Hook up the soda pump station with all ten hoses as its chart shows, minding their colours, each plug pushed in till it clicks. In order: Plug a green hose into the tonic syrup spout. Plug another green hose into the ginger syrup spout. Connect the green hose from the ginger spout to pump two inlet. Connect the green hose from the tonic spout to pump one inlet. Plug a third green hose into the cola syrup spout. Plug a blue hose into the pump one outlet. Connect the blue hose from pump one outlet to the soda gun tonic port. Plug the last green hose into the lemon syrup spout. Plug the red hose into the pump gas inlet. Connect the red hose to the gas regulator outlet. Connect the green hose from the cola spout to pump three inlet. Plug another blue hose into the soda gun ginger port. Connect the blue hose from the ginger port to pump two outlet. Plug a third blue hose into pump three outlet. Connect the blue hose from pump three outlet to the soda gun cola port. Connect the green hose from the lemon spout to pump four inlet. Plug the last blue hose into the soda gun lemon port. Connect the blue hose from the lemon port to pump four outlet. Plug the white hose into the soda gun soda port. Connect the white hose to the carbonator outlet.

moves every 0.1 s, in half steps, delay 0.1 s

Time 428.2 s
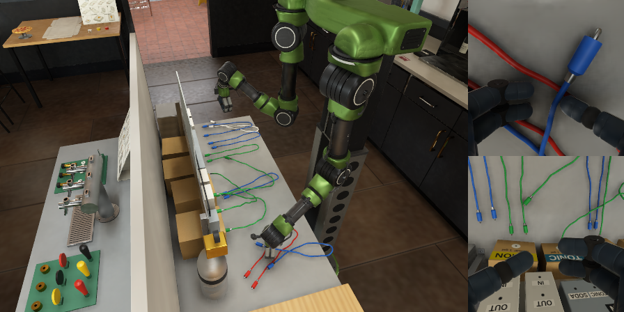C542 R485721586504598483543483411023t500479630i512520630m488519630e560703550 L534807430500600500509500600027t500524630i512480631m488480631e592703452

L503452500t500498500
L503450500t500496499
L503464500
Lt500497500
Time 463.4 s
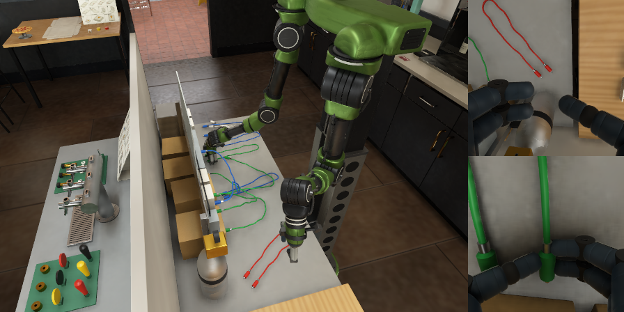C542 R460809583493600497543500409008t500488626i512512629m488513630e540702555 L540721382496598518505518402023t500521630i512481630m488481631e586703451

hold
R504492501
R504484501
R503474502
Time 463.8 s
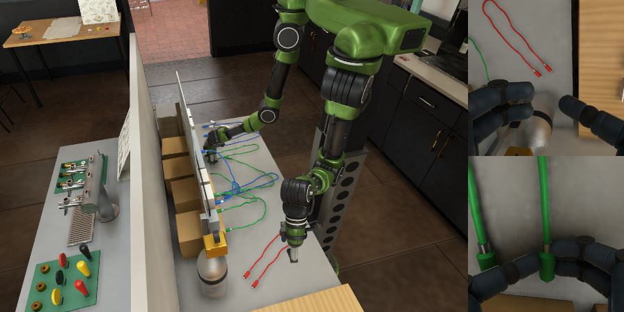C542 R461808583493600496542500409008t500488626i512512629m488513630e541702555 L540721382496598518505518402023t500521630i512481630m488481631e586703451

R502468507500502500500
R509456525501518498500
R511450541501532496500
R495462539501530496500
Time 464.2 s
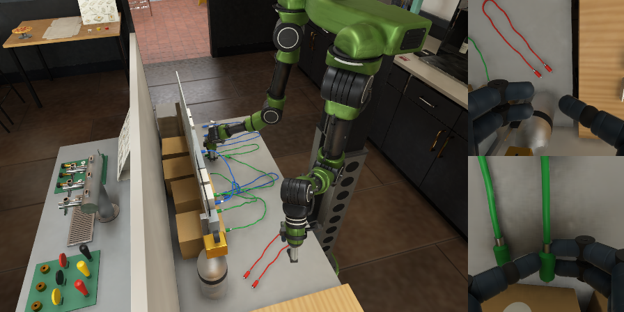C542 R462801587494600498534500406008t500488626i512512629m488513630e544703554 L540721382496598518505518402023t500521630i512481630m488481631e586703451

R475484523501518498500
R464498508501508498500
R468504498
R480502497
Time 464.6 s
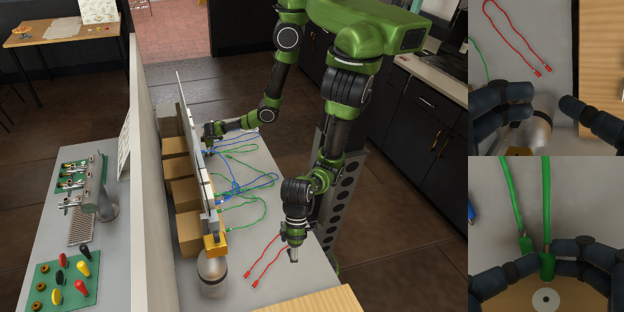C542 R457800589495600498526500403008t500488626i512512629m488513630e538702556 L540721382496598518505518402023t500521630i512481630m488481631e586703451

hold
hold
hold
hold
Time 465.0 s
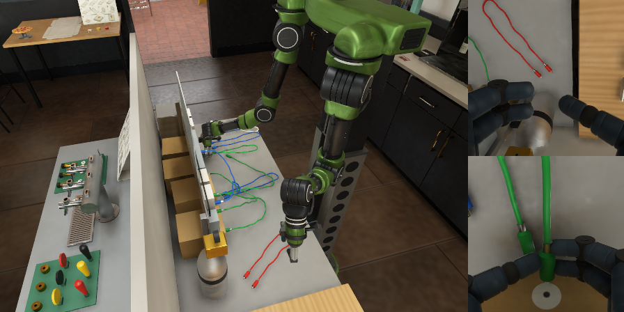C542 R456800589495600498526500403008t500488626i512512629m488513630e536702556 L540721382496598518505518402023t500521630i512481630m488481631e586703451

hold
hold
hold
hold
hold
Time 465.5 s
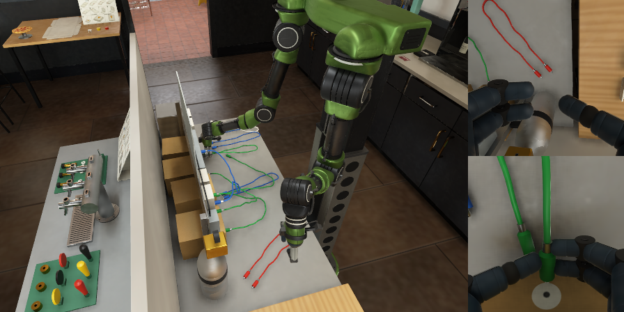C542 R456800589495600498526500403008t500488626i512512629m488513630e536702556 L540721382496598518505518402023t500521630i512481630m488481631e586703451

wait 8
R491500498
R481500498
R477500497
R480498497
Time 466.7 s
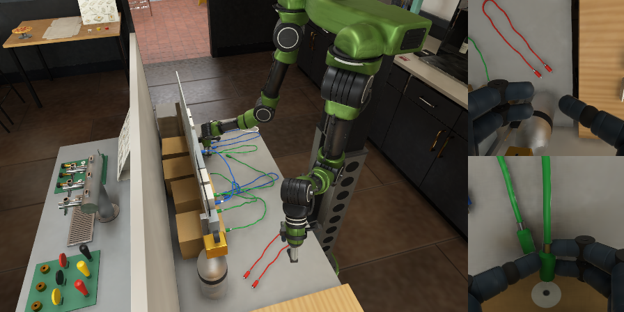C542 R453800589495600498526500403008t500488626i512512629m488513630e533701557 L540721382496598518505518402023t500521630i512481630m488481631e586703451

R480498497
R475496496
R471498495
R465496493
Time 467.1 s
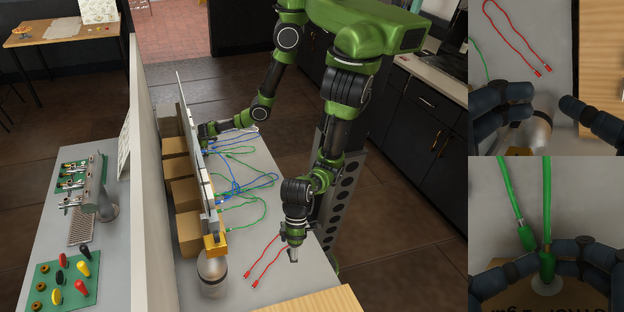C542 R450800588495600498526500403008t500488626i512512629m488513630e529700557 L540721382496598518505518402023t500521630i512481630m488481631e586703451

R466496494
hold
hold
hold
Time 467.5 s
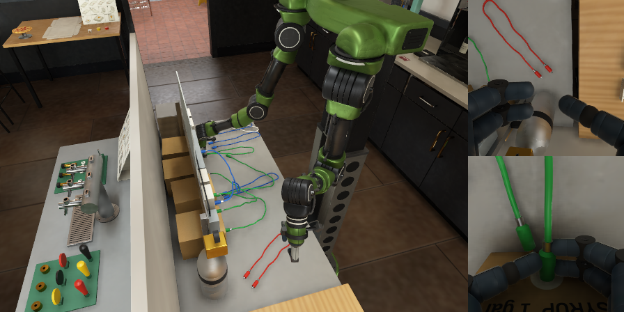C542 R448800588495600498526500403008t500488626i512512629m488513630e526699558 L541721382496598518505518402023t500521630i512481630m488481631e586703451

hold
hold
hold
R493498500 L488532509497490500500
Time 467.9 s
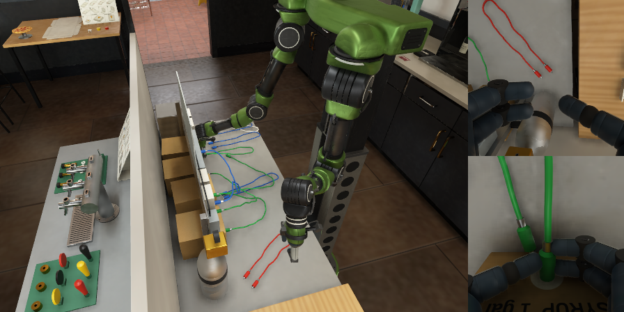C542 R447800588495600498526500403008t500488626i512512629m488513630e526699558 L540721382496598518505518402023t500521630i512481630m488481631e586703451

R498498499t500514491 L475564516494480501500
R500500500t500509494i500491495m500490494 L465596526494470501500
Rt500500501i500500499m500499498 L461610528492466501500
Rt500492503i500506501m500505500 L461618531492464501500
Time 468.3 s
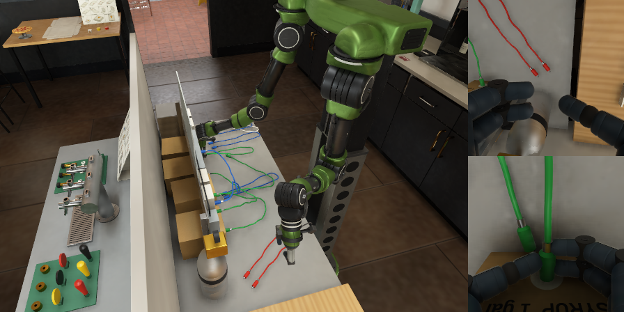C542 R447800588495600498526500403008t500488626i512512629m488513630e527699557 L536733385494599514518515403023t500521630i512481630m488481631e591702455

Rt500492504i500507501m500506501 L461618531492462501500
Rt500492503i500507501m500506501 L460618532492462501500
R503498500t500496502i500504501m500503501 L460618532493462500500
Rt500499500i500501500m500501500 L460618532493462500500
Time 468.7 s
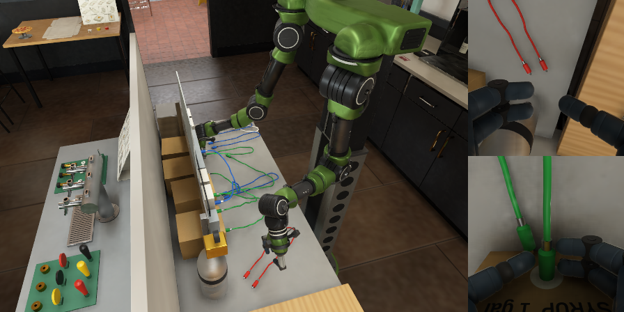C542 R447801588495600498526500403022t500480629i512519630m488519631e526699558 L529752390492599508537511408023t500521630i512481630m488481631e594702455

R503496500i500499500 L460618529493462500500
R503480500 L460618529491462498500
R507464500t500501500 L458618531491462498500
R531448506 L458616531491462498500
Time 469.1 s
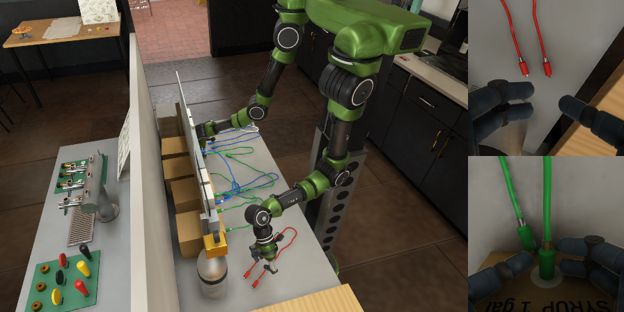C542 R447799588495600498526500403024t500479630i512519631m488520631e529700557 L520776396493600500560505420023t500521630i512481630m488481631e587703448

R561440509500498500500 L457612533494464498500
R577424509498496499500 L456594534496468499500
R579408505496494499500 L457572533496472499500
R568394500494492498500 L472540524498482499500
